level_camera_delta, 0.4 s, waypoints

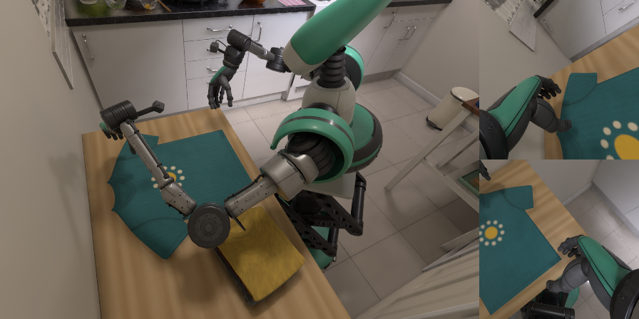R -5 567 736, 20 76 -62, -69 56 45, 72, tips 15 5 124, 21 92 125, 4 92 125, -12 91 122, -28 93 108. L -289 595 539, 0 100 0, 59 0 -81, 64, tips 15 -7 125, 21 -87 125, 4 -87 125, -12 -87 121, -28 -88 109. Base. Camera 1485, 8 76 64, 99 -11 0

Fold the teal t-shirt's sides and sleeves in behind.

R508523448517505492494t500502500i500495500m500496500r500497500l500497502 L481512481500508501490t500491500i500505500m500504500r500502500l500503500 B500500500
